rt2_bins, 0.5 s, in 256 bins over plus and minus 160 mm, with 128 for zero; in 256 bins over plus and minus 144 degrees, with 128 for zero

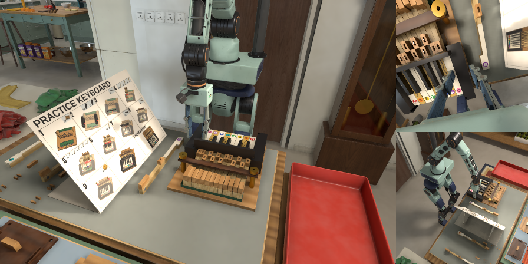R 430 21 88, 1 1 -100, 0 -100 -1, 46. Base. Camera 1150 294 579, -79 -30 -54, -35 94 0

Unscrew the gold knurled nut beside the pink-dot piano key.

0 148 128 162 128 128 103 181 128 128 128
